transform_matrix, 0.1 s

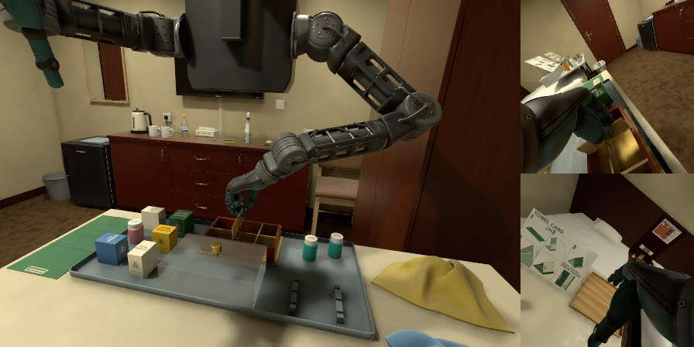R 629 -92 1212, 0 0 -100, 100 0 0, 96, tips 15 -12 123, 21 106 124, 4 106 125, -13 107 122. L 245 74 895, -9 -8 -99, 2 100 -8, 0, tips 14 -40 124, 24 -54 125, 5 -53 125, -10 -43 56. Camera 862 239 1204, -94 -18 -30, -20 98 4
right matrix: -0.001 1.000 0.000 0.629 1.000 0.001 0.000 -0.092 0.000 0.000 -1.000 1.212; gripper: 0.096; thumb: 0.015 -0.012 0.123; index: 0.021 0.106 0.124; middle: 0.004 0.106 0.125; ring: -0.013 0.107 0.122
left matrix: -0.996 0.023 -0.087 0.245 0.030 0.996 -0.079 0.074 0.085 -0.082 -0.993 0.895; gripper: 0.000; thumb: 0.014 -0.040 0.124; index: 0.024 -0.054 0.125; middle: 0.005 -0.053 0.125; ring: -0.010 -0.043 0.056

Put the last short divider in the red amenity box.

left matrix: -0.995 0.023 -0.100 0.246 0.031 0.997 -0.077 0.074 0.098 -0.080 -0.992 0.889; thumb: 0.015 -0.058 0.117; index: 0.022 -0.045 0.121; middle: 0.006 -0.044 0.120
